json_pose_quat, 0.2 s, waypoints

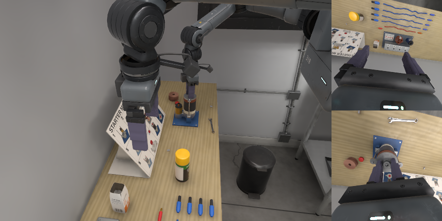R 471 -303 159, 0 0 -100, -36 93 0, 26. L 518 322 479, 0 0 -100, 0 100 0, 94. Base. Camera 407 676 797, 15 -78 -60, -99 -17 -3
{"right": {"position": [0.471, -0.303, 0.159], "rotation": [0.001, -0.184, 0.983, 0.002], "gripper": 0.026}, "left": {"position": [0.518, 0.322, 0.479], "rotation": [0.001, 0.000, 1.000, 0.000], "gripper": 0.094}, "base": [0.000, 0.000, 0.000]}

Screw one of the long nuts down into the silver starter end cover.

{"right": {"position": [0.472, -0.303, 0.159], "rotation": [-0.002, -0.184, 0.983, 0.000]}}
